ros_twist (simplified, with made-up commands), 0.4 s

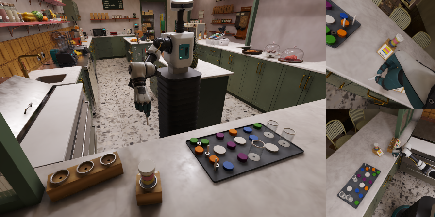R 528 -458 170, 0 0 -100, 99 -11 0, 0, tips 15 38 124, 16 57 125, 6 45 63, -10 43 56, -22 42 51. Base. Camera 1201 -641 580, -81 33 -48, 38 92 -2

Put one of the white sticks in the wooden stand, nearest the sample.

twist: {linear: {x: -0.055, y: -0.070, z: -0.003}, angular: {x: 0.00, y: 0.00, z: -0.01}}
gripper: {position: 0.000}
thumb: {thumb_x: 0.000, thumb_y: 0.000, thumb_z: 0.000}
index: {index_x: 0.000, index_y: 0.000, index_z: 0.000}
middle: {middle_x: 0.000, middle_y: 0.000, middle_z: 0.000}
ring: {ring_x: 0.000, ring_y: 0.000, ring_z: 0.000}
little: {little_x: 0.000, little_y: 0.000, little_z: 0.000}
cmd_vel: {linear: {x: 0.000, y: 0.000}, angular: {z: 0.000}}
